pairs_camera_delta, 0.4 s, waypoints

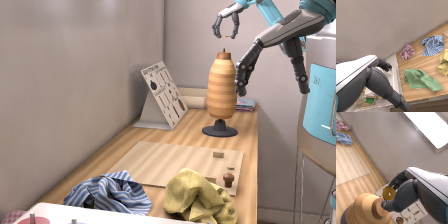R 242 -321 1663, -5 97 24, -100 -3 -9, 43, tips 15 17 124, 21 74 125, 4 75 125. L 186 -43 703, -2 97 24, 99 -1 13, 96, tips 15 12 123, 21 -106 124, 4 -106 125. Base. Camera 1289, 2 -97 -24

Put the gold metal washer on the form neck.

R: position x=+2 y=-6 z=+28 rotation rx=+0.7 ry=+0.3 rz=-0.3 grip=-15 thumb thumb_x=+0 thumb_y=+5 thumb_z=-1 index index_x=+0 index_y=-3 index_z=+0 middle middle_x=+0 middle_y=-1 middle_z=-1 | L: position x=+0 y=+0 z=+0 | base forward=+0 left=+0 turn_left=+0.0
